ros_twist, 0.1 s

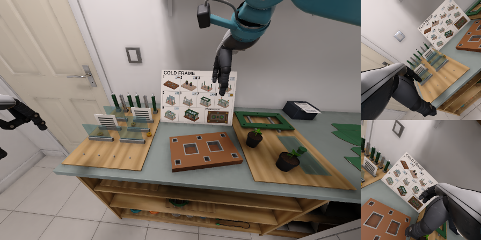R 551 -71 1143, 0 0 -100, 100 0 0, 76, tips 15 2 125, 24 92 125, 6 92 125. L 359 393 1072, 0 0 -100, -100 0 0, 48, tips 15 -3 126, 16 -89 127, 6 -44 73. Base. Head 6 37. Camera 199 9 1272, 79 8 -61, 10 -99 0

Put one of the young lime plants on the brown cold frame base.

right_twist: {linear: {x: 0.056, y: -0.168, z: -0.144}, angular: {x: 0.00, y: 0.00, z: 0.00}}
right_gripper: {position: 0.076}
right_thumb: {thumb_x: 0.000, thumb_y: 0.000, thumb_z: 0.000}
right_index: {index_x: 0.000, index_y: 0.000, index_z: 0.000}
right_middle: {middle_x: 0.000, middle_y: 0.000, middle_z: 0.000}
left_twist: {linear: {x: 0.000, y: 0.000, z: 0.000}, angular: {x: 0.00, y: 0.00, z: 0.00}}
left_gripper: {position: 0.053}
left_thumb: {thumb_x: 0.000, thumb_y: -0.012, thumb_z: 0.000}
left_index: {index_x: 0.000, index_y: 0.000, index_z: 0.000}
left_middle: {middle_x: 0.000, middle_y: 0.000, middle_z: 0.000}
cmd_vel: {linear: {x: 0.000, y: 0.000}, angular: {z: 0.00}}
head: {pan: 0.00, tilt: 0.00}
